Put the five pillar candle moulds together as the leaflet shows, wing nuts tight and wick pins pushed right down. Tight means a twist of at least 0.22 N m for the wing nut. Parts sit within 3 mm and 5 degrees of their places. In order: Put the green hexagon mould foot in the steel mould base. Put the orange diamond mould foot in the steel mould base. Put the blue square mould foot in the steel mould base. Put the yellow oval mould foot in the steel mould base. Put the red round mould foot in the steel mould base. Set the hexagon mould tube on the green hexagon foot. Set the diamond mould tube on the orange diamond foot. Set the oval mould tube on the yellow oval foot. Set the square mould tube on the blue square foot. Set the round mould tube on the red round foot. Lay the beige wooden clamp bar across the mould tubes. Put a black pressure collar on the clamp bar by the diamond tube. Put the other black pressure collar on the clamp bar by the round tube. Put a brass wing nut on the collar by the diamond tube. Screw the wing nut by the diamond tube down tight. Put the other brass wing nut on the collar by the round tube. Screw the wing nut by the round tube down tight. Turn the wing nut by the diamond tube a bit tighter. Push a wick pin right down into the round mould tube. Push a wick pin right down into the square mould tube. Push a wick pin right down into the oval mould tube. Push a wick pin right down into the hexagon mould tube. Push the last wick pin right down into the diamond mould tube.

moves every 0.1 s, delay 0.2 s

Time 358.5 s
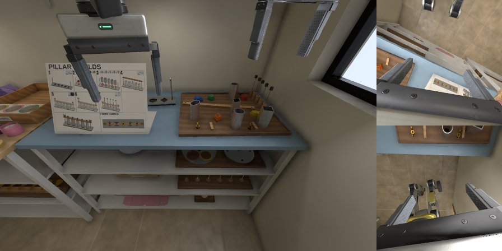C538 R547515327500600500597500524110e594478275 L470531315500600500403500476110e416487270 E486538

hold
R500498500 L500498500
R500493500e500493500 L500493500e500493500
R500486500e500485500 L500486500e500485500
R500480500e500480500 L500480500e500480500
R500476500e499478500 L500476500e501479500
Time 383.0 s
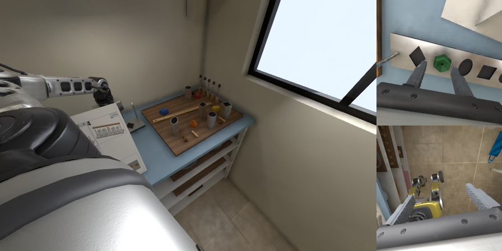C543 R573536233500600500572500431110e586480162 L413615378500600500425500434053e400533313 E543544

L551483506498496499500
L551484506498496498500
L552486506499496498500
L553488507499496498500
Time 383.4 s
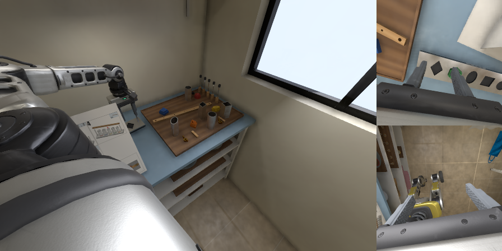C543 R573536233500600500572500431110e586480162 L435606381502600497429500430053e406532320 E543544

L553491507499496499500
L553494507498496499500
L553497506498496498500
L553500507499496498500
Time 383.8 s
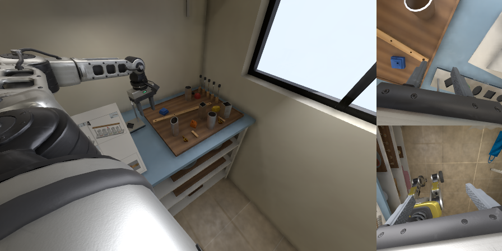C543 R573536233500600500572500431110e586480162 L458602384504600496433500426053e416532330 E543544

L553502507500496498500
L553505507499496498500e538499520
L553507507499497498500e542500519
L553507507499497498500e544502516
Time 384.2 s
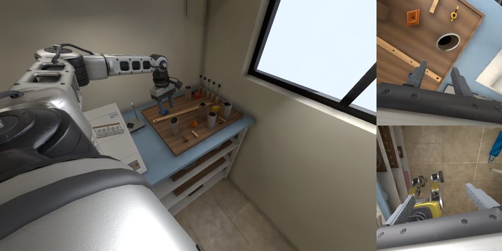C543 R573536233500600500572500431110e586480162 L481602386507600494438500422053e432532339 E543544

L550509506499497499500
L540516505500497499500
L528523504
L513523502500499499500
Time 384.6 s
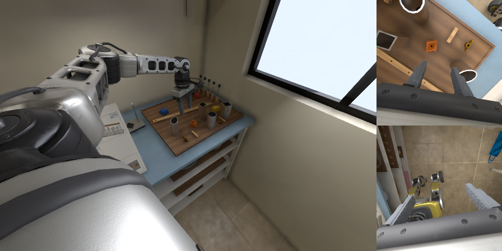C543 R573536233500600500572500431110e586480162 L504606389509599492442499419053e451534344 E543544

L504518501
L500510500
hold
L500500500
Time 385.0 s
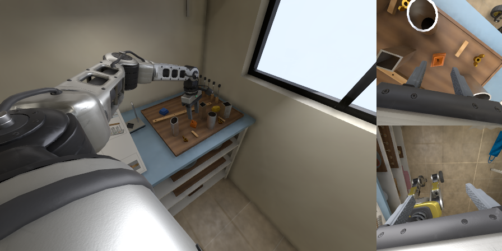C543 R573536233500600500572500431110e586480162 L509615389510599492443499418053e456538345 E543544

hold
L500502500
L500510501
L500520501501499500500
L500526501
